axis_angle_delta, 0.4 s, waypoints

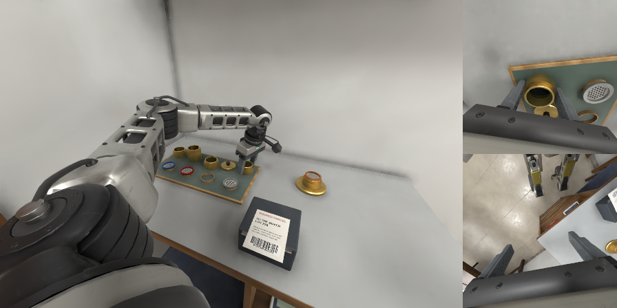R 306 -152 302, 0 0 -100, 0 100 0, 110. L 477 457 28, -3 19 -98, -99 -12 0, 58. Base. Head 52 29. Camera 96 71 388, 54 68 -49, 78 -62 0

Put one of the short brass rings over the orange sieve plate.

right position: 0.0 0.0 0.0
left position: 0.1 -0.1 2.3; rotation: 0.41 0.22 -0.88 0.2; gripper: 5.1
base: 0.0 0.0 0.0
head: -1.0 0.2
